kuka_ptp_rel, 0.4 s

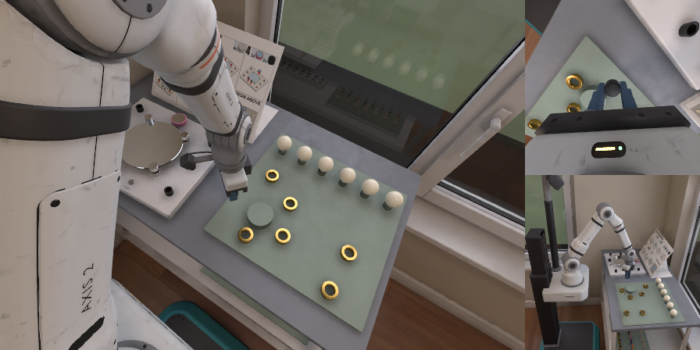R joints -16 30 124 -1 25 53, 475 114 87, 1 -1 -100, 60 80 0, 27. Torso joints 480. Base. Camera 205 -106 671, 50 26 -82, 56 -82 8

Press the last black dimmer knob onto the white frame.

PTP_REL {A1 -12.39, A2 -0.12, A3 0.43, A4 0.51, A5 -0.13, A6 11.48}
GRIP(0.0)
